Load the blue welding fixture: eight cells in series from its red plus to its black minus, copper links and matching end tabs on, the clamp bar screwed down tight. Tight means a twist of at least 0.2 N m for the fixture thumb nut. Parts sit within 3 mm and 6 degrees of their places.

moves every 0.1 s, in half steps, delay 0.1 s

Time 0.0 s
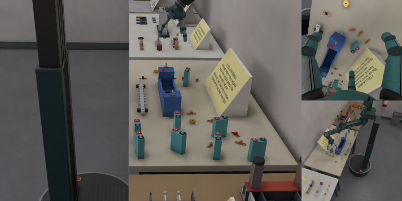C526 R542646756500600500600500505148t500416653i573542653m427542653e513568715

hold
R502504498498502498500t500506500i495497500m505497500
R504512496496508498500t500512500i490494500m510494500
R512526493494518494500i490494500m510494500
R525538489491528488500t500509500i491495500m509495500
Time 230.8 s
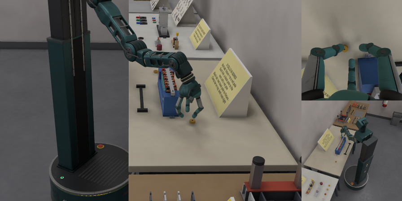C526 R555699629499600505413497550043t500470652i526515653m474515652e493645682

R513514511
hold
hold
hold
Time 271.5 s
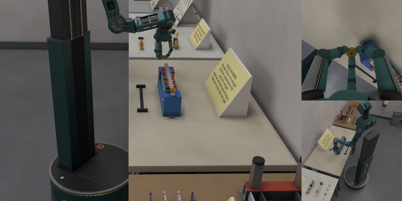C526 R527674752500600501525501403020t500481653i516509652m484509653e466626730

R519480417498530501500i492494496m511491494
R512502446498520501500i492494496m510491494
R505516472498510501500i492494496m510491494
R501516490498504501500i492494496m510490494
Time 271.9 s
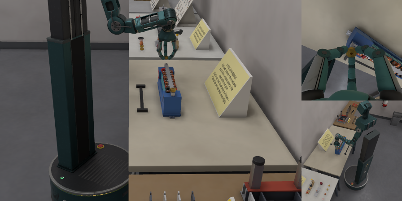C526 R530672737500600501507501400020t500481653i516509652m484509653e467626727

R501506497i492494496m510490494
Ri492494496m510490494
Ri492494496m510490494
Ri492494496m510490494
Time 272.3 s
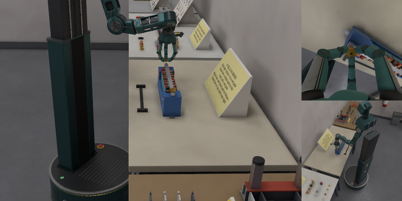C526 R530673736500600500506500400020t500481653i516509652m484509653e467626726

R503504501i492494496m510490494
R503510501499500503500i492494496m510490494
R503514501i493494496m510490494
R503514501i493494496m510490494
Ri493494496m510490494
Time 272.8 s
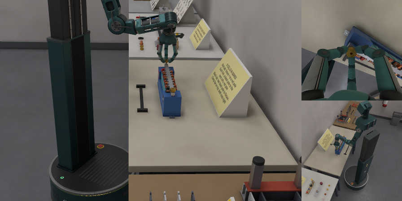C526 R531675737499600500506500400020t500481653i516509652m484509653e468625726

R498504501502508499500i493494496m510490494
R498504501500538500500i493494496m510490494
R499504498500570500500i493494496m510490494
R498504501500584500500i493494496m510490494
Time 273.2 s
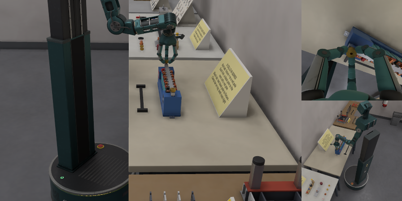C526 R531676737499600500488500401020t500481653i516509651m484509652e463627727

R498504501500588500500i493494497m510490495
R498504501500588500500i493494497m509490495
R497504499499588498500i493494497m509490495
R498504501499588498500i493493496m510490494
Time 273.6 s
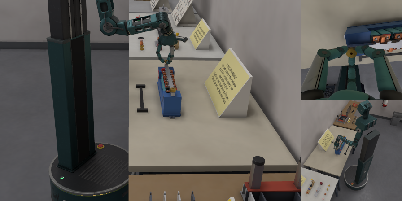C526 R531676737499600501427500432020t500481653i516509652m484509653e454628729

R498504501499580498500i493493496m509490494
R499504503501550497500i493493496m509490494
Ri494493496m509490494
R500504500500504500500i494493497m509490495
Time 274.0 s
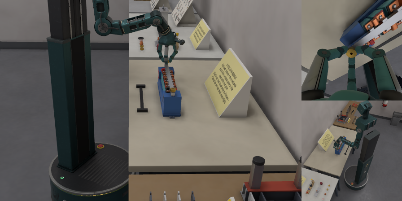C526 R531676737501600501407501464020t500481653i516509652m485509652e449629729

Ri494493497m509490495
Ri494493497m509490495
R500500500t500511496i494493497m509490495
Ri494493497m509490495
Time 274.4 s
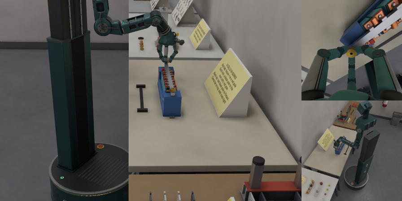C526 R531675737500600501407501464020t500481653i516509652m484509652e449629729

Ri494493496m509490494
Ri493493496m509489494
R500500500i494493496m509489494
Ri494493497m509489495
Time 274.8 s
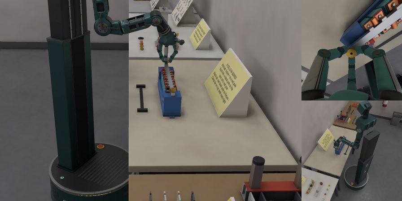C526 R531675737500600501407501464020t500481653i516509652m484509652e449629729

Rt500511495i494493497m509489495
Ri494493497m509489495
Rt500510496i494494497m509491495
Rt500504498i497497499m504496498
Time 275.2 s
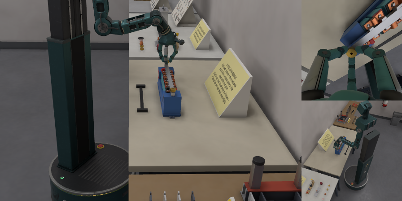C526 R531675737500600501407501464021t500481653i516509652m484509653e449629729

Rt500499500i500500499m500500499
Rt500499500i501501500m499501500
Rt500499500i502501500m499501500
Rt500498500i502501500m498501500
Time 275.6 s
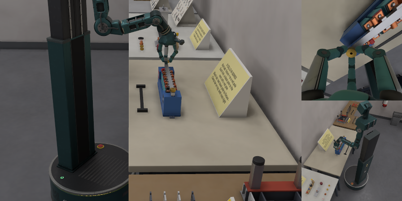C526 R531675737500600501407501464024t500479653i517510652m483510653e449629729

Rt500496500i503502500m497502500
Rt500491499i508505500m491505499
Rt500493499i506504500m493504499
Rm495503500
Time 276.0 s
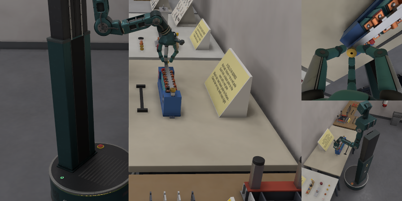C526 R531675737500600501407501464038t500472653i524514652m477514652e449629729

hold
R500504500498472501500
R500508500498434501500
R500506500498404501500
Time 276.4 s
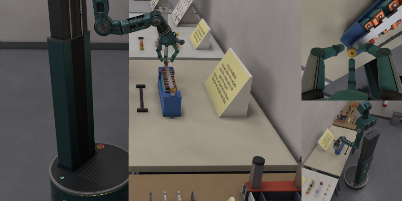C526 R531676737500600500412500452042t500470652i525514652m475515653e451629729

R502502499500390500500
R507500496500384500500
R512500493502382499500
R519498501503412501500
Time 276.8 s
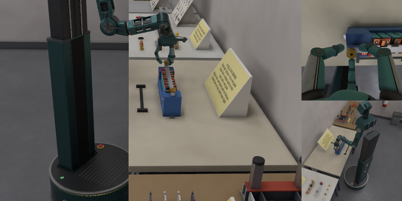C526 R531677736500600499473499404042t500470652i525514652m474515653e463627727

R525498513501454502500
R521500514498516501500
R513500507500574500500
R508500502500608500500m507496498
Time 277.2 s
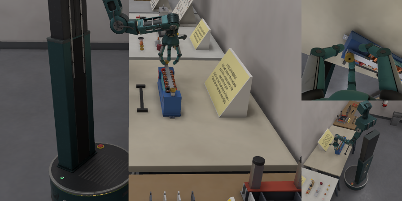C526 R535677738499600499480499402047t500470652i525514652m468519654e467626727

R508500502501618497500m509495497
R517498498500618496500m511494497
R525498491500616496500m512493496
R507498501500556496500m512493496
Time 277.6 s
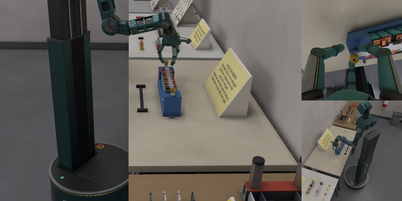C526 R536677737499600500420499440046t500470652i525514652m469518654e458628729

R473498517501474497500m513493496
R456500510500414500500
R460500490500388500500m505497499
R484500479500382500500m498501501
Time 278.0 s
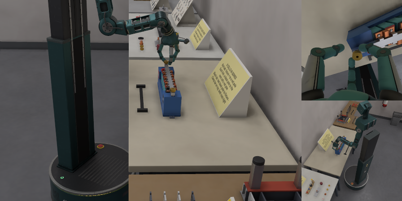C526 R532677739500600500436499423037t500470652i525514652m481511650e456628728

R509500484502382499500m495503502
R526500497503412501500m493504502
R530498513501454502500
R522498515499516503500
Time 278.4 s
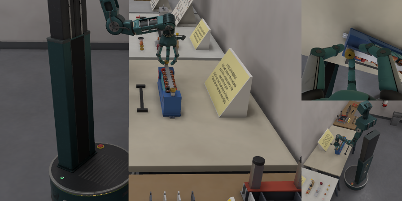C526 R534677737500600500501500400041t500470652i525514652m476514652e469625727

R511498508500572500500m501499500
R505500504501606497500m506496499
R506500503501618497500m509495498
R516500500501620497500m511494498
